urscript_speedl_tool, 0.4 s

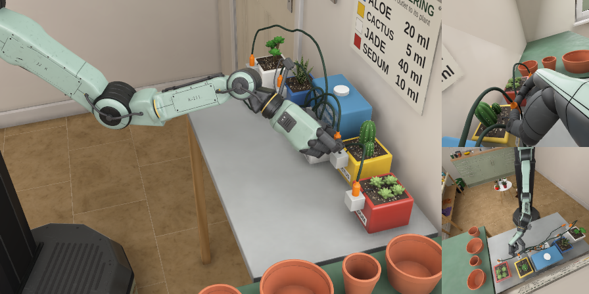R 238 788 1024, 79 59 15, 19 0 -98, 2, tips 23 41 129, 25 70 131, 8 54 75, -14 52 67. Camera 907, -3 61 79, 100 5 0

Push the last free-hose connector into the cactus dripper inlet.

speedl(in_tool([0.002, 0.000, 0.026, -0.01, 0.02, 0.01]), a=5)
rq_move(255)
set_thumb([-0.001, 0.003, 0.000])
set_index([0.000, 0.000, 0.003])
set_middle([0.000, 0.000, 0.000])
set_ring([0.000, 0.000, 0.000])
